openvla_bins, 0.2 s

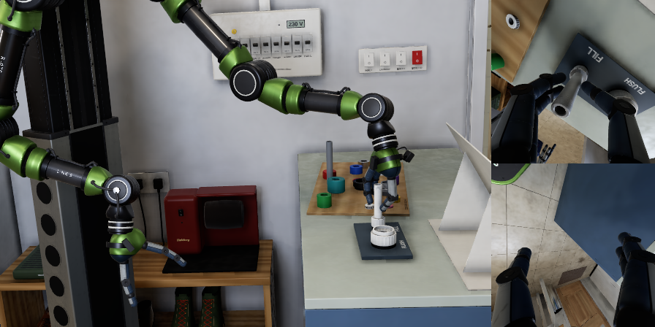R -214 282 1584, 60 78 17, 75 -62 23, 126, tips 0 -75 146, 12 74 147, -12 74 147. L 334 95 1653, -6 88 47, 41 45 -79, 23, tips 0 21 146, 12 -19 146, -12 -19 147. Base. Camera 1500, -5 -97 -26

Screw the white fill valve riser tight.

128 128 128 128 128 128 255 128 128 128 128 128 128 128 128 128 128 128 128 125 98 119 46 128 128 128 128 128 128 128 128 128 128 128 128
